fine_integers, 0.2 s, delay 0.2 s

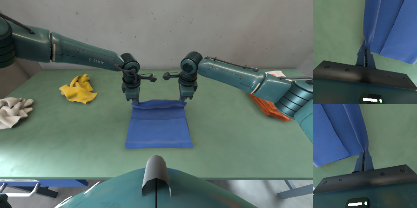R 541 -124 881, 15 0 -99, 99 -2 15, 5. L 534 95 878, 15 0 -99, -99 1 -15, 4. Base. Head 0 45. Camera 110 0 1286, 71 0 -71, 0 -100 0
54126,-12385,88081,21586,21248,1574,461,53419,9545,87812,-21291,21494,-1593,439,0,0,0,-11,7870

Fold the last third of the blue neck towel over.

49669,-12371,88877,21124,20972,2139,673,48816,9530,88626,-20914,21119,-2293,678,-2,0,0,-11,7858
